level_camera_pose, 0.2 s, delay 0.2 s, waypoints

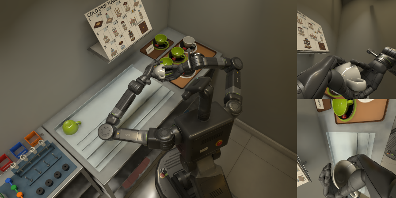R 94 1004 933, -99 -2 -12, -5 96 26, 96, tips 15 -9 124, 21 108 123, 4 104 126, -13 101 121, -28 100 104. L 86 1001 934, 82 44 37, 7 55 -83, 96, tips 15 19 120, 20 -106 124, 4 -106 125, -13 -103 122, -27 -100 105. Base. Camera 1284, 0 81 58, 100 0 0
R523751483401498488495596526096t500500500i500500500m500500500r500500500l500500500 L522750483582544537507555417096t500500500i500500500m500500500r500500500l500500500 B500500500

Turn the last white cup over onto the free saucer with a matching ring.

R523751483401498488495596526087t500506502i499491503m500497500r500498500l500498501 L522750483582545537507555417096t500502497i501498500m500498500r500495499l499494497
